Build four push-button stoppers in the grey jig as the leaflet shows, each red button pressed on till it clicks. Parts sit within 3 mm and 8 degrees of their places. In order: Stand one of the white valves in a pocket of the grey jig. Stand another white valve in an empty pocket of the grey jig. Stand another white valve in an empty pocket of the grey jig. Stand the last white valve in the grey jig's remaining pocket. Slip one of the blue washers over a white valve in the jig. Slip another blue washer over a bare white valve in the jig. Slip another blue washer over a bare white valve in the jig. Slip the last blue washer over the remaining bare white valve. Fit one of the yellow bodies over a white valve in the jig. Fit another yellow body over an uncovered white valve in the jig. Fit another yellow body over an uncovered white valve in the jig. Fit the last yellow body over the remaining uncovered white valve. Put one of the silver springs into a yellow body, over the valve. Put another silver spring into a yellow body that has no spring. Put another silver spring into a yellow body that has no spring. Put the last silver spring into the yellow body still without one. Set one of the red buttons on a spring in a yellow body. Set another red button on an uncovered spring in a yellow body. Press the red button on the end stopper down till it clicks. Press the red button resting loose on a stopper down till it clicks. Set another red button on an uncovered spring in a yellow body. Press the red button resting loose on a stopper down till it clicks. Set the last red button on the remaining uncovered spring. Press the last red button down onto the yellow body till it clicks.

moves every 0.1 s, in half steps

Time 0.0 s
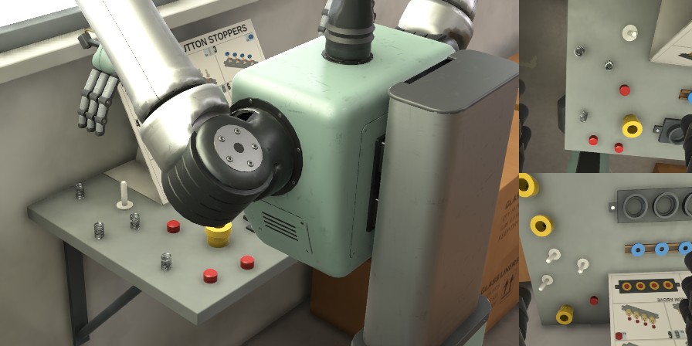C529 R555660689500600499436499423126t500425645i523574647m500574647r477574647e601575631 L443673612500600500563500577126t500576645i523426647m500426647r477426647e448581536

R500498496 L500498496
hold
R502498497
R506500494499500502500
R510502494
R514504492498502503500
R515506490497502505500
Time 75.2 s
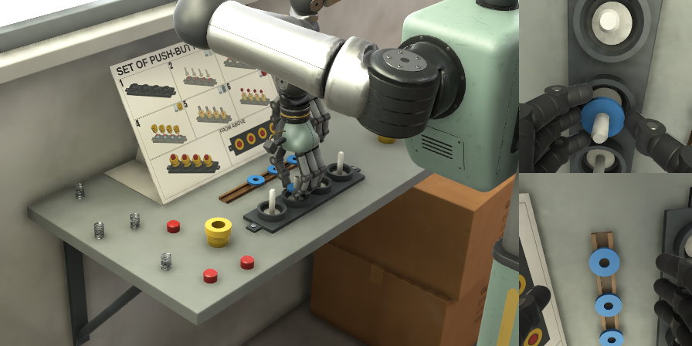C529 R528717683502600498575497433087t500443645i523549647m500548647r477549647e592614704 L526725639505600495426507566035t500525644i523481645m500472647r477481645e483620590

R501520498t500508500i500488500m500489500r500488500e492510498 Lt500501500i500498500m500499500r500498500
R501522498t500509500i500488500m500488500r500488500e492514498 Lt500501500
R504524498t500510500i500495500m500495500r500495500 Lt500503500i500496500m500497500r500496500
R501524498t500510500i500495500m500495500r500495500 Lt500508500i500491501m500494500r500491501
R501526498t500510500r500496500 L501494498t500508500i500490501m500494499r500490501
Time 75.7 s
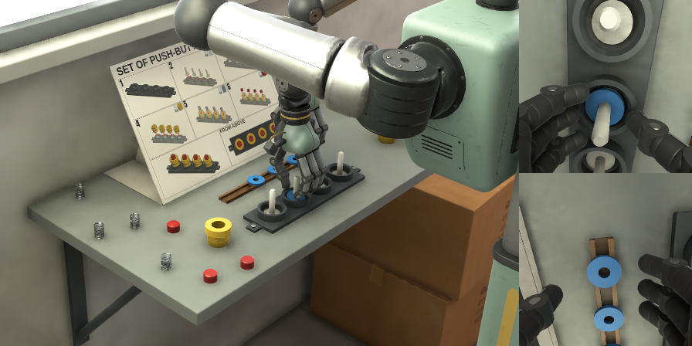C529 R528724683502600498575497433063t500455645i523536647m500536647r477536647e590617704 L526726639505600495426507566042t500528644i523476645m500469647r477476645e483621590

R501526498t500510500 L501484498i500492501m500497499r500492501
R501526498t500501500i500498500m500498500 L501472498i500495501m500500499r500495501
R501522498t500505499i500496499m500496499r500496499 L498456499e503468495
R502518497t500502500i500498500m500498500r500498500 L495442504m500501500
R502516497t500506500i500495500m500495500r500495500 L490438510i500499500r500499500
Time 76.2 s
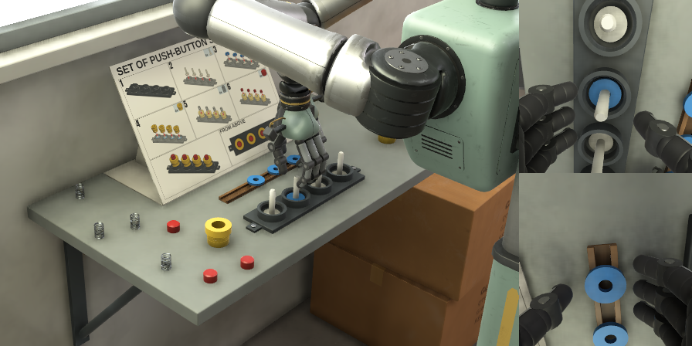C529 R528731682502600498575497433051t500463645i523531646m500531646r477531646e589621704 L525716640505600496425506566050t500534644i523468647m500466646r477468647e483614588

R501512498t500508500i500493500m500493500r500493500 L482444515
R500504500t500511500i500490500m500490500r500490500 L474452524502500501500
Rt500512500i500495500m500495500r500495500 L468466532e515466506
R500498500t500505500i500495500m500495500r500495500 L459480539501500503500e520464514
R501498503t500502499i500499500m500498499r500499500 L454492543e518480517
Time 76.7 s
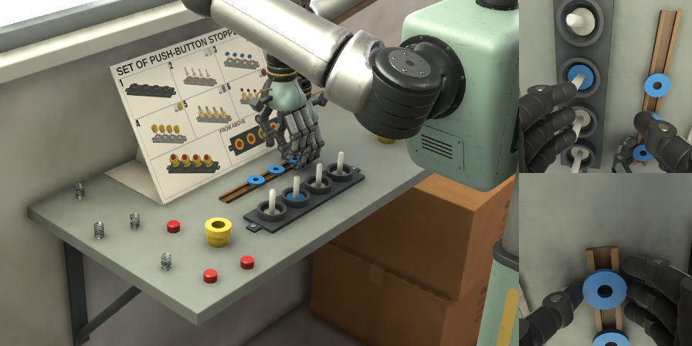C529 R528733683502600498575497433035t500473646i523523647m500525647r477523647e588623704 L517705647504600496425505566050t500534644i523467647m500467646r477467647e486605588

R502498501t500504498i500498499m500494498r500498499 L454506543502500504500
R501494498t500509497i500497499m500492498r500497499 L458520541
R501470498t500510497i500496499r500496499 L465534533
R505444496t500510497i500496499m500491498r500496499 L474544522502500501500
R517420487m500489497 L486544513e498542515
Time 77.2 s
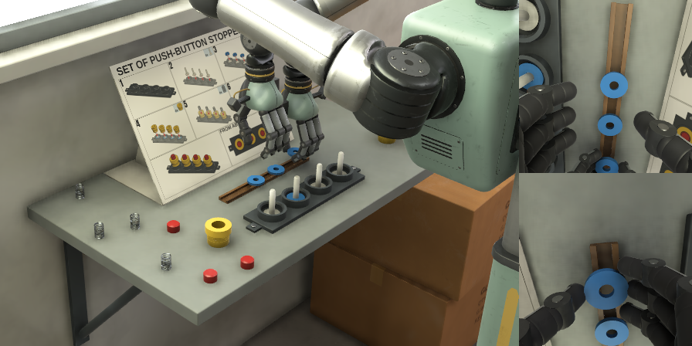C529 R528727683501600498575498433033t500475644i523519645m500525647r477518645e590619704 L506712657503600497425504566050t500534644i523467647m500467646r477467647e488609594

R533412475t500505499i500499500m500490498r500499500 L494540506
R551432463499500497500t500503500i500501501r500501501e531454506 L499530502
R568458449498500496500t500504499 L501518498
R578484445498500496500t500506499i500499500r500499500 L499508497502500501500
R574502448498500496500t500508498m500490497
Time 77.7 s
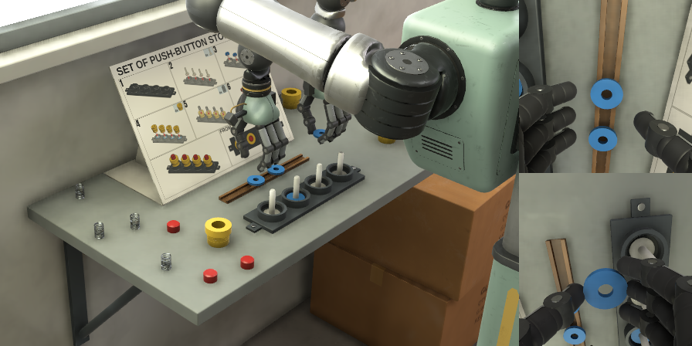C529 R544712672503600497574496433033t500474645i523518646m500525647r477518646e600609707 L505720658502600498425503567050t500534644i523467647m500467646r477467647e488615595

R555512460t500507498m500491497
R533514475t500503499i500501500m500492498r500501500
R517510487i500502500r500502500
L501498498
R501500498498500499500m500493498
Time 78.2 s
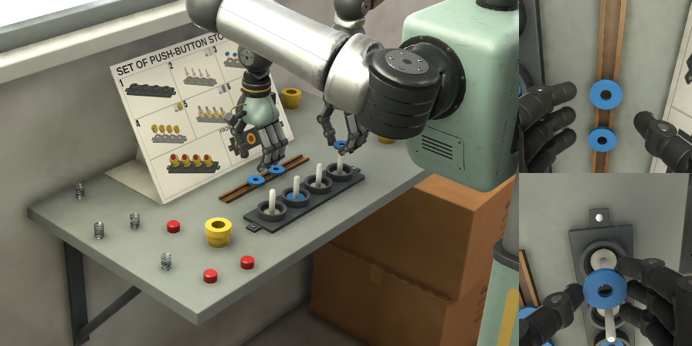C529 R552715666504600496574495433033t500473645i523519646m500524647r477519646e603611709 L505720658502600498425503567050t500534644i523467647m500467646r477467647e488615595

hold
hold
R501506494 L502534497
R501516491 L502564497
R499518495 L501554498
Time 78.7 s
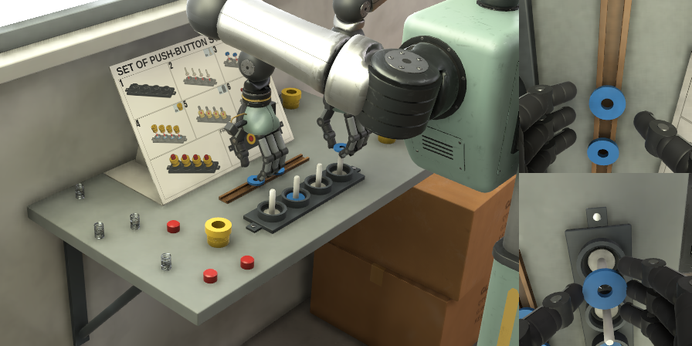C529 R552717666504600496574494433033t500473645i523519646m500524647r477519646e602613709 L505727658502600498425503567050t500534644i523467647m500467646r477467647e488620596

R498518499 L501530498t500499500i500502500m500501500r500502500
R501530498 L502516497t500496500i500505500m500505500r500505500
R502540497t500503500m500495499 L501510498t500492500i500509500m500508500r500509500
R501534498503500499500t500501500m500498500 Lt500489500i500511500m500511500r500511500
R501520498t500499500m500501500 Lt500499500i500501500m500501500r500501500
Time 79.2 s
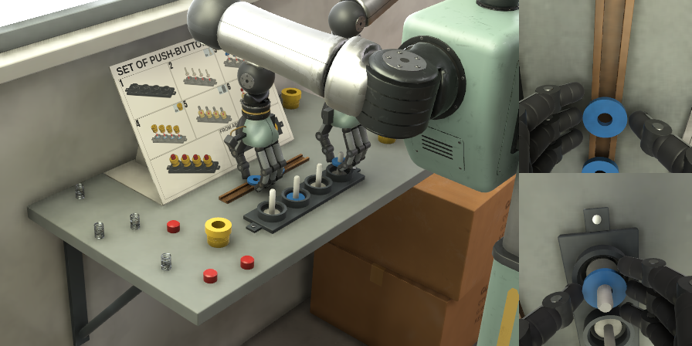C529 R552725666505600496574494433034t500473645i523519646m500524647r477519646e599618709 L505732658502600498425503567037t500528644i523475647m500474647r477475647e488623597

Ri500501500r500501500e496500500 Lt500496499i500502499m500502499r500502499
Rt500499500i500502500m500501500r500502500 L500498500t500493498i500502499m500504499r500502499
Rt500499500i500502500m500501500 Lt500490498i500505499m500506499r500505499
Rt500497500i500504500m500503500r500504500 L501496498
Rt500493500i500509501m500506500r500509501 L501474498t500492498i500504499m500509498r500504499
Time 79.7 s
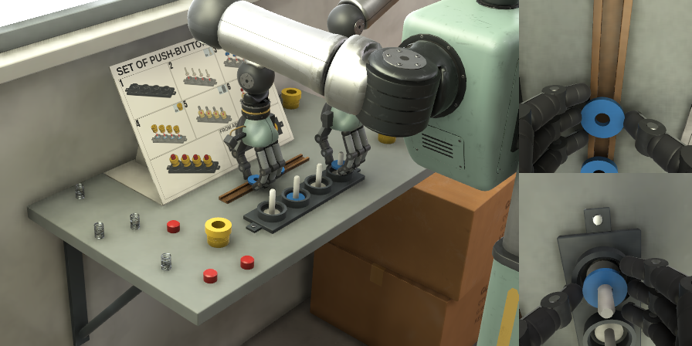C529 R552726666505600497574494433038t500471645i523522646m500527647r477521646e599618709 L505732659502600498425503567034t500524644i523479646m500472647r477479646e488623598

R501494498t500493500i500511501m500507500r500511501 L501452494i500503499m500511497r500503499
R499474497t500496500 L503430483i500503500r500503500
R494452499m500502499r500505500 L506420469t500493498
R476438502r500503500 L512430447m500511498e480452454
R456436505 L517450427498500499500t500492498m500512498e477464448
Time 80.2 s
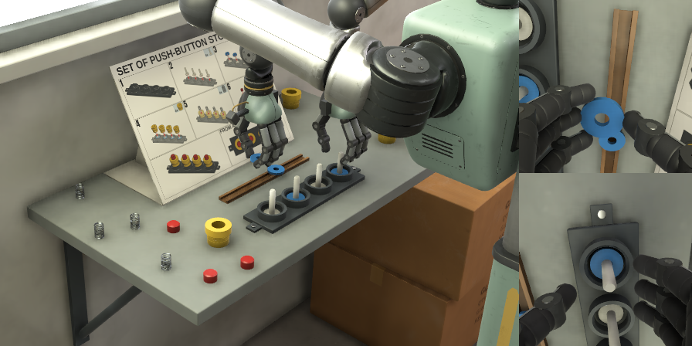C529 R550717666505600497574494433049t500466645i523532647m500533647r477532647e599613708 L507715652502600499425502567033t500523644i523483645m500472647r477483645e485611589

R430450506501500503500i500501500 L519472411497500498500e472478440
R414472508 L519490407498500496500e472492440
R408492512502500501500 L520502412498500496500
R408508512503500502500 L517506422497500498500
R423526509e440516461 L514512443
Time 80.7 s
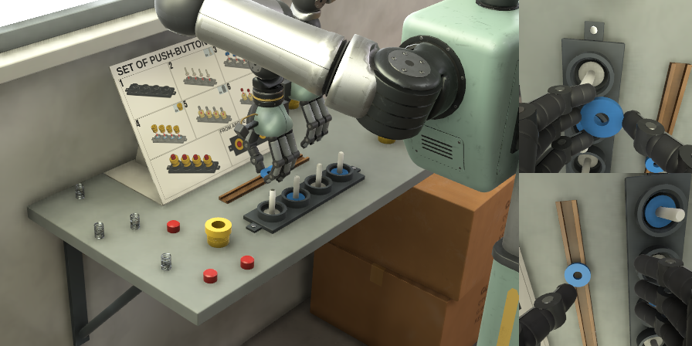C529 R527711669503600498574496433050t500466645i523533647m500533646r477533647e586610700 L512712629504600497426505567033t500523644i523483645m500472647r477483645e478609573

R440538507 L510514467
R465540505501500503500 L506508485
R486532504
R499518502 Li500501500m500513497r500501500
hold
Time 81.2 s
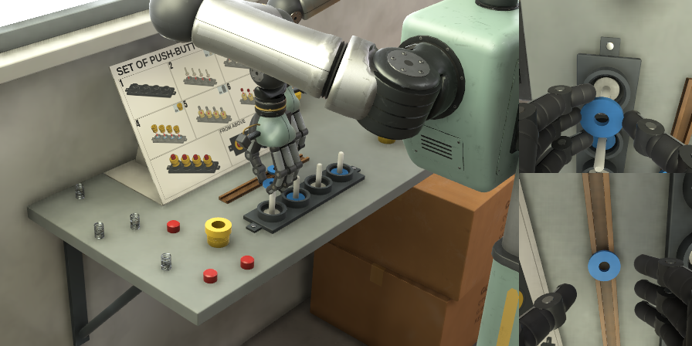C529 R517720670503600498574497433050t500466645i523533647m500533646r477533647e579616695 L513714625504600496426506567033t500523644i523483645m500472647r477483645e476610571

L503498499
hold
R503504499 L503500499
R503532499 L502506501499500497500
R504560500 L503514502498500496500
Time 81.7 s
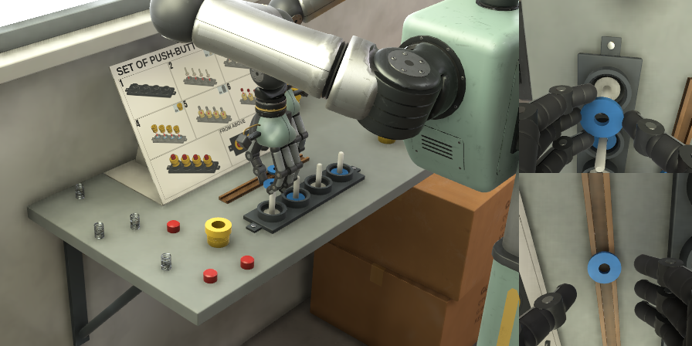C529 R517723670502600498574497433050t500466645i523533647m500533646r477533647e578618695 L513715625505600496426506567033t500523644i523484645m500472647r477484645e476611571

R504552500 L502516501
R502530501t500502500i500498500m500499500r500498500 L502518501
R503516499t500505500i500495500m500495500r500495500 L503530499
R504510498t500509500i500491500m500492500r500491500 L504540498t500494499m500511498
R501504498t500511500i500489500m500489500r500489500 L503532499t500498500m500504500
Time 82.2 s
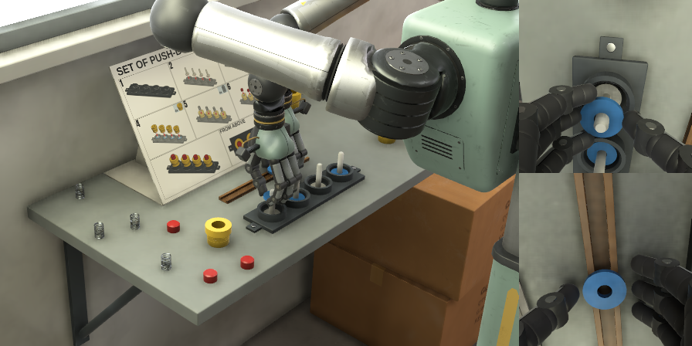C529 R518732670502600498574497433042t500469645i523528647m500529646r477529647e577624695 L513723625506600495426508566033t500523644i523484645m500472647r477484645e476616573

Rt500502500i500499500m500499500r500499500 L500518500t500501500m500499500
R500498500t500505498i500498499m500498499r500498499 Li500499500r500499500
Rt500508497i500498499m500496499r500498499 L503500499i500498500m500499499r500498500
Rt500510497i500495499m500494499r500496499 Lt500501500
R502494501m500493499 Lt500503500i500496500m500497500r500496500
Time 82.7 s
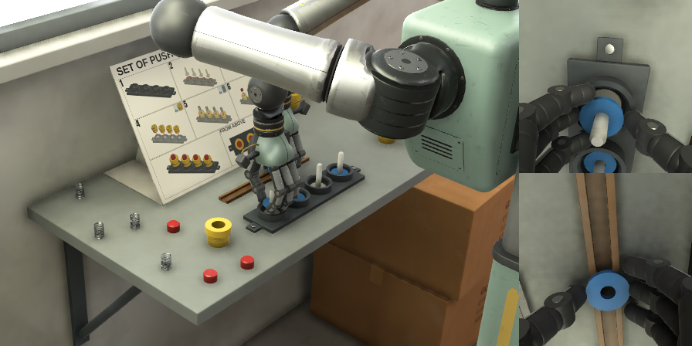C529 R517733670502600498575497433034t500476644i523522646m500527647r477522646e577624694 L513725625506600495426508566037t500525644i523482645m500470647r477482645e476618574

R503472499t500508498i500496499m500490498r500496499 Lt500508500i500490501m500494500r500490501
R505444496m500489497 L501494498t500502500i500494501m500500499r500494501
R516422488 L499478495t500504501i500492501m500499500r500492501
R530414476m500488497e525444509 L493460489t500506500i500492500m500497499r500492500e498472480
R552430458498500499500i500499500r500499500e528454511 L470456471502500501500t500510500i500489500m500493500r500489500e492466454
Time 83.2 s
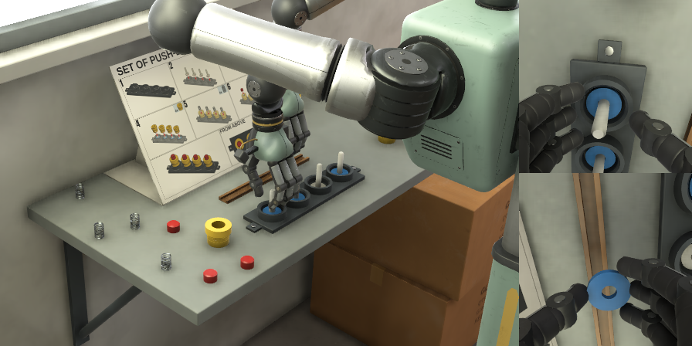C529 R520717668502600498574498433033t500477644i523518645m500528647r477519645e581614696 L512721624506600495426508566046t500531645i523472646m500467647r477472646e476614572

R569456445e529476517 L447462451t500512500i500488500m500490500r500488500
R572484440498500496500e522494515 L436474438502500504500t500508500m500493500
R568500442498500496500e511502509 L433484436m500497500
R552512458498500496500 L434492439502502504500m500501500
R531516474 L440494445m500502500
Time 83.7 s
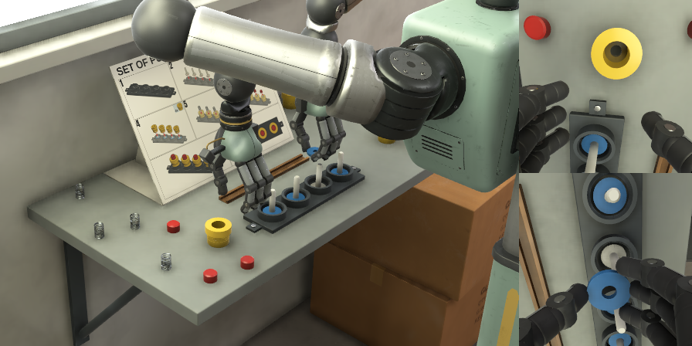C529 R538713654504600497574495433033t500477644i523518645m500528647r477518645e586611700 L495715608503600498426504567065t500541645i523461646m500459647r477461646e472610548

R516510488 L455496458501500503500
L473498475
L489498487
hold
hold
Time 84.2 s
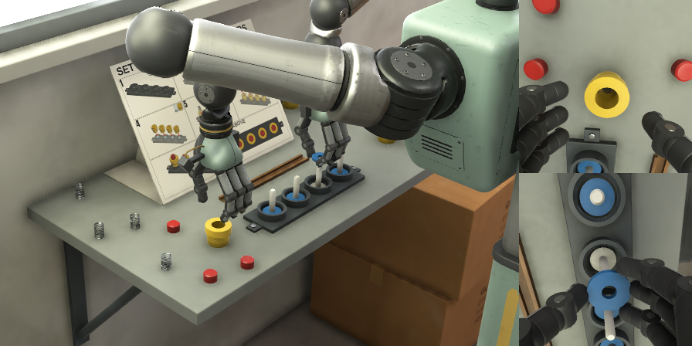C529 R539714652504600496574494433033t500477644i523518645m500528647r477518645e586612700 L488714601502600498426503567063t500541645i523461646m500460647r477461646e472611538

hold
R503500499
hold
L503498502
R503500499
hold
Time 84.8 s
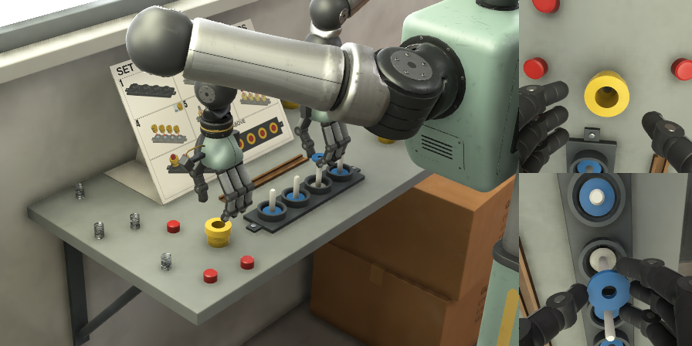C529 R540715652504600496574494433033t500477644i523518645m500528647r477518645e586612700 L488714602502600498426503567063t500541645i523461646m500460647r477461646e472611539

hold
hold
R501508503499500497500 L503528499
R500516504498500496500 L504554500
R501520503498500496500 L502554501
R502520501 L500536500t500498500i500502500m500502500r500502500
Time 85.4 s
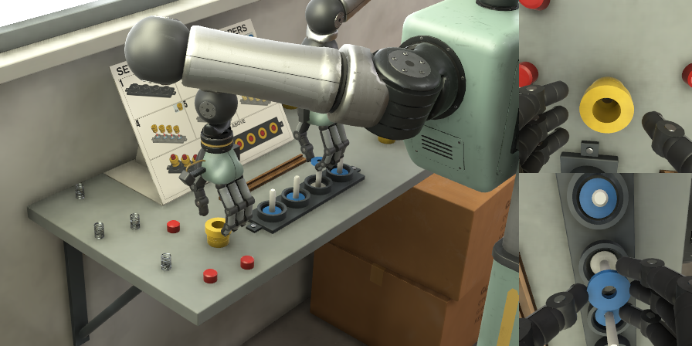C529 R539718653507600495574492433033t500477644i523518645m500528647r477518645e585615700 L488723602502600498426503567063t500541645i523461646m500460647r477461646e471616541

R503530499 L503520499t500495500i500505500m500505500r500505500
R503538499t500505499m500490498 L504512500502500501500t500491500i500509500m500508500r500509500
R503530499t500502500m500497499 Lt500489500i500511500m500511500r500511500
R502516501t500499500m500501500 Lt500498500i500501500m500501500r500501500
R502506501i500501500r500501500 L499498502t500494499i500503499m500503499r500503499
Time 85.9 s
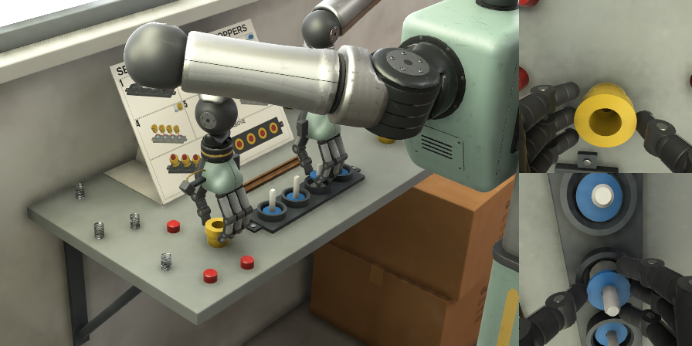C529 R539725653507600495574491433035t500476644i523518645m500529647r477518645e584620700 L488727602502600498426503567048t500533645i523470647m500468647r477470647e470618542

R503502499i500502500m500501500r500502500 Lt500491498i500503499m500505499r500503499
Rt500499500 Lt500489498i500505499m500507499r500505499
Rt500497500i500504500m500503500r500504500 L503492499t500490498i500505500m500508499r500505500
Rt500492500i500510501m500506500r500510501 L503470502t500491498i500504500m500510498r500504500
R504494500t500498500i500505501m500501500r500505501 L509444505t500491498i500504500m500512498r500504500
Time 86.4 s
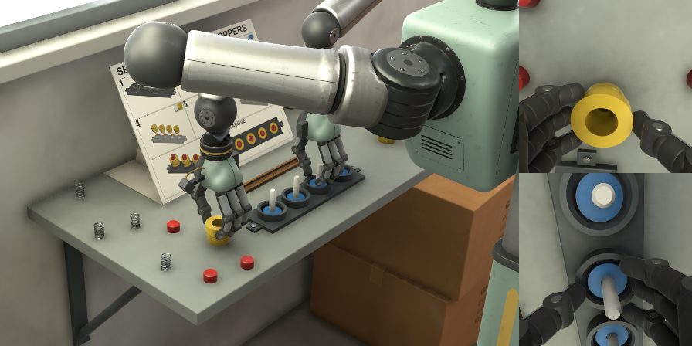C529 R539726653507600495574491433042t500473644i523522645m500532647r477523645e583620700 L488724602502600499426502567045t500529644i523474646m500467647r477474646e471617541

R507474504t500496501i500507501m500502500r500507501 L525426517m500513498
R516454512t500494501i500508501m500504500r500507501 L543420534498500499500t500490498
R540452530t500490501i500511501m500508500r500511501e546462524 L562436552
R564460549501500503500t500490500i500511500m500509499r500511500 L576460564497500498500
R578474561m500505500 L581480567
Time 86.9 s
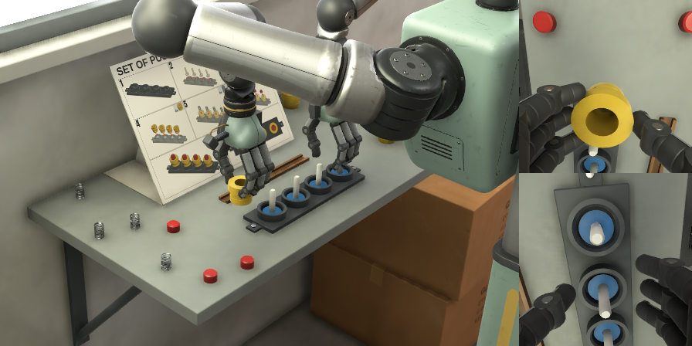C529 R547716659506600495574493433058t500463645i523535647m500539647r477536647e594613705 L500708613503600498426504567045t500529645i523475646m500467647r477476646e473607553

R582486566m500501500r500504500 L577492563e519492592
R584494567502500501500m500499500 L558498547499500497500e519494571
R585498565m500498500 L537498528
R585500565502500501500t500499500 L519498511
R585498565502500501500e609506514
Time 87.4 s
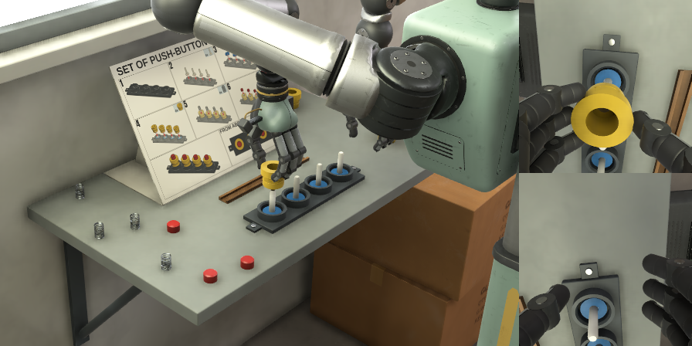C529 R570715678504600496574494433063t500460645i523539646m500540647r477540647e624613715 L514707625504600496426505567045t500529645i523475646m500467647r477476646e477606569

R585498565502500501500e612506506 L501500498
R583498564503500502500e614512499
R587500566e616518491
R587500566
R581498563502500501500
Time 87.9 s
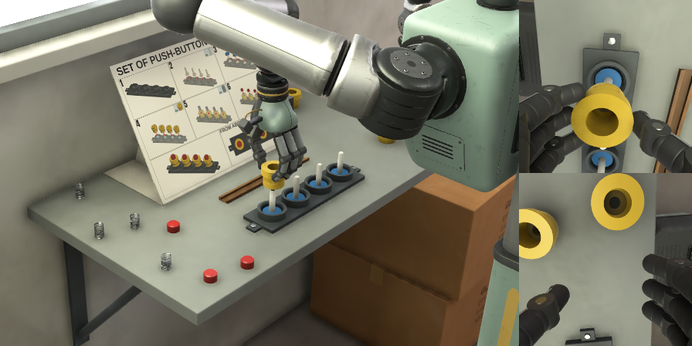C529 R593715696502600497574496433063t500459645i523539646m500540647r477540647e658617714 L514707625504600497426505567045t500529645i523475646m500467647r477476646e477606569

R574498556
R555498541503500499500
R535498527
R516498512
hold
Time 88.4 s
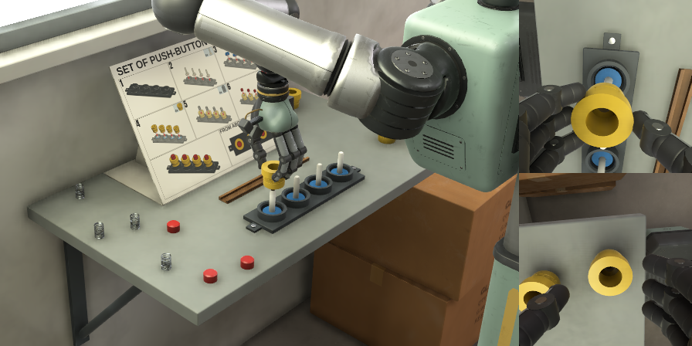C529 R606715707502600498574497433063t500459645i523539646m500540647r477540647e675623709 L514707625504600497426505567045t500529645i523475646m500467647r477476646e477606569

hold
L501498498
hold
R499496497
L498498496
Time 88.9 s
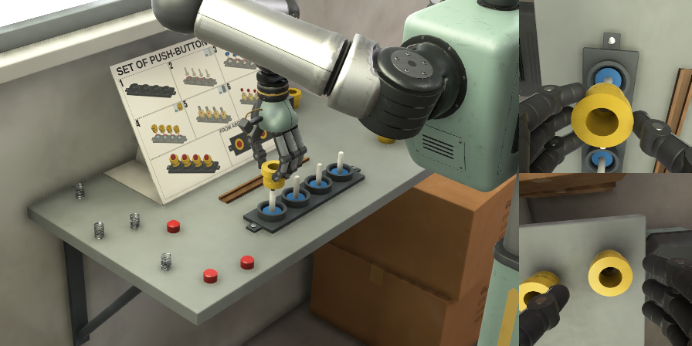C529 R606715707502600498574497433063t500459645i523539646m500540647r477540647e674623709 L514707625504600497426505567045t500529645i523475646m500467647r477476646e477606569

hold
hold
hold
R500508488 L503508499499500502500
R498520480 L503516499498500503500
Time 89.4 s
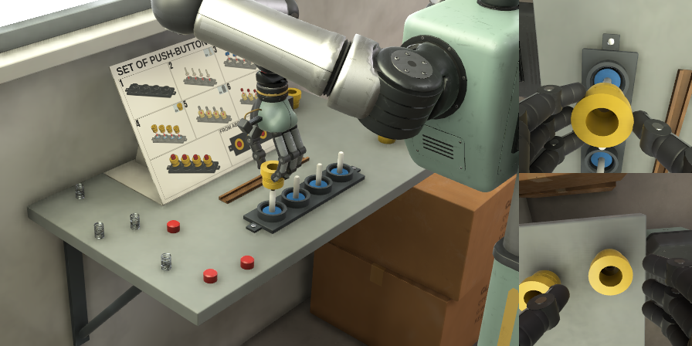C529 R606715706502600498574497433063t500459645i523539646m500540647r477540647e674623709 L514707625504600496426505567045t500529645i523475646m500467647r477476646e477606569

R497532485 L502520497
R499538490 L499520497
R500536493 L499530497
R500530496t500502500i500498500m500498500r500498500 L502542497
R501520498502500501500t500505500i500495500m500495500r500495500 L502544497
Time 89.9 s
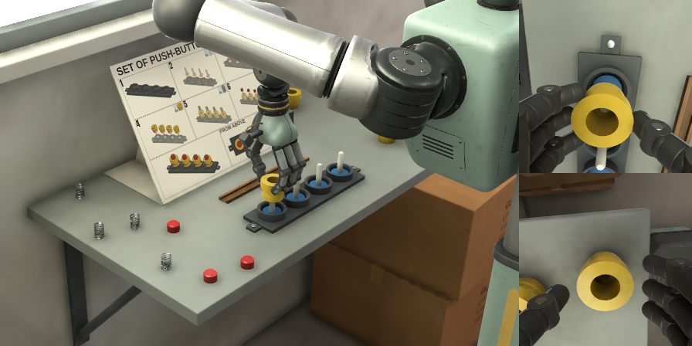C529 R605725704502600498574497433062t500459645i523539646m500539647r477539647e671625711 L514716625503600495426505567045t500529645i523475646m500467647r477476646e477612573

R501512498t500509500i500491500m500492500r500491500 L501540498t500493499m500510499
R501504498t500511500i500489500m500489500r500489500 L499526497t500498500i500501500m500503500
R499500497t500503500i500499500m500499500r500499500 L499512497t500501500i500499500m500499500r500499500
Rt500506499i500497500m500496500r500497500
R498498499t500509498i500497499m500494499r500496499 Li500499500m500499500r500498500
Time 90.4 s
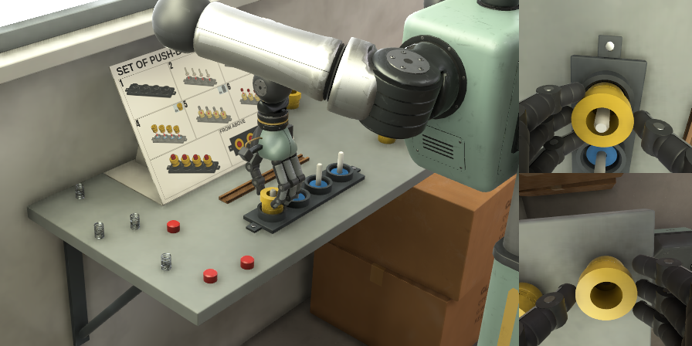C529 R605727704502600498574498433048t500467645i523531646m500533647r477531647e671626711 L514722625503600496426505567048t500531645i523474646m500465647r477476646e476616574

Rt500511498i500495499 Lt500501500i500498500m500499500r500498500
R499494497t500510498i500494499m500491498r500494499 Lt500503500i500497500m500497500r500496500
R498476496m500489498 Lt500507499i500491500m500494499r500491500
R493456492t500509498i500496500m500487498r500496500 L500494496t500509500i500489500m500492499r500488500
R478444478t500510498 L496476495m500495499
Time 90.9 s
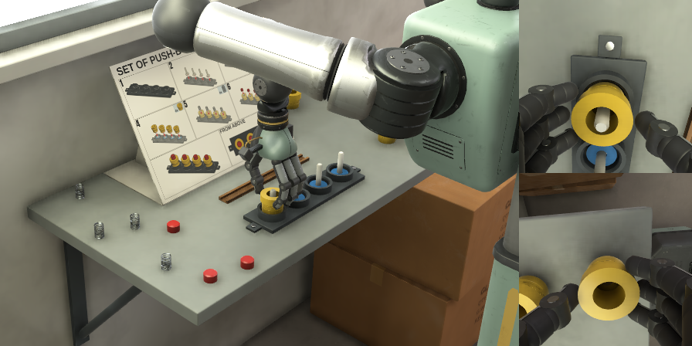C529 R604722704502600498574498433045t500471645i523525646m500533647r477525646e671625711 L514722625503600496426505567059t500536645i523466646m500460647r477467646e476616574

R457444462m500487498 L485458494m500498500r500493501
R439452446e423456522 L457454491i500497500m500501500
R427462438498500499500e404452523 L427460486t500498500i500502500m500502500r500502500e490470448
R421472434e392458519 L407474481t500494500i500506500m500505500r500507500e489480443
R422480432e387468511 L401486480t500491500i500509500m500508500r500510500e489492447
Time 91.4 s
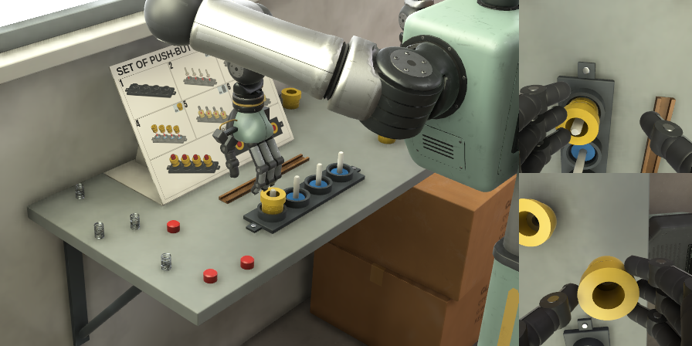C529 R588711690502600498574497433044t500470645i523525646m500533647r477525646e650614715 L499712622503600496426505567061t500538645i523463646m500460647r477464646e474609562

R422484432e387474504 L400494482500500500500t500489500i500511500m500510500r500511500e491498456
R422486432e385478496 L400496482t500489500i500511500m500512500r500510500e493500464
R422490432497500501500e384482489 L398498481502500501500t500495500i500504500m500512500r500505500e498502471
R420492431 L398498481t500495500i500504500m500505500r500504500
R421494429 L400500482m500505500
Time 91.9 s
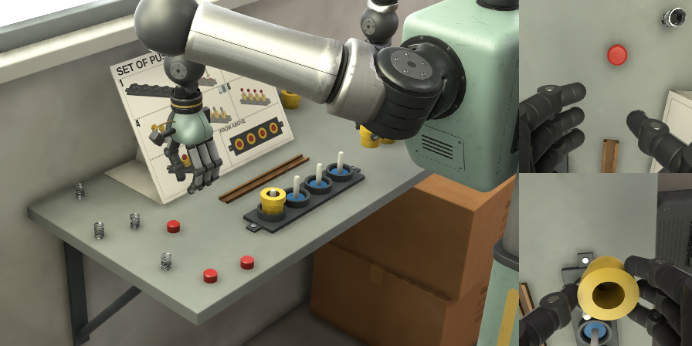C529 R566708671503600498574496433044t500470645i523525646m500533647r477525646e618608713 L471711617503600496426505567035t500527645i523475646m500475647r477475647e473609552

R423494430498500499500 L402504483500498500500t500496499i500501500m500501500
R422496432 L406512483t500499500m500501500
R421496434e402498453 L417520484i500501500m500501500
R423498433e408498447 L444522489
R425498434e417504448 L473522494
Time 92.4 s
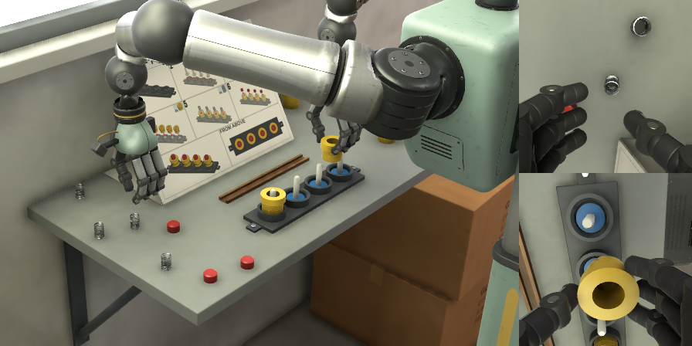C529 R543707653504600498574496433044t500470645i523525646m500533647r477525646e590607701 L447715613504600496425506566031t500525645i523477646m500476647r477477647e472613553

R427498435497500501500e422508443 L492514498
R433498441
R450498455
R471498474
R488498489
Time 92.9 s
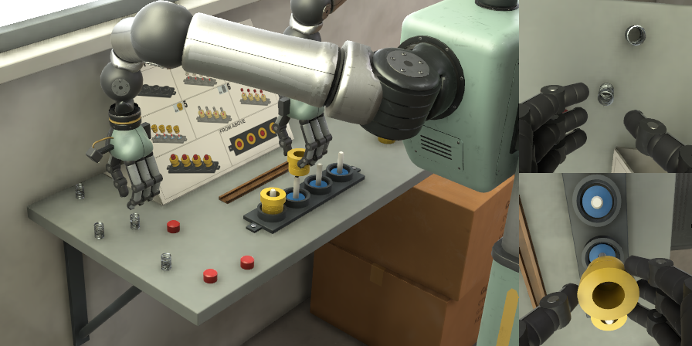C529 R527707638504600497574495433044t500470645i523525646m500533647r477525646e575608689 L446718612504600496425505566031t500525645i523477646m500477647r477477647e472614554

hold
hold
hold
hold
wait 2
R503500502 L504498500
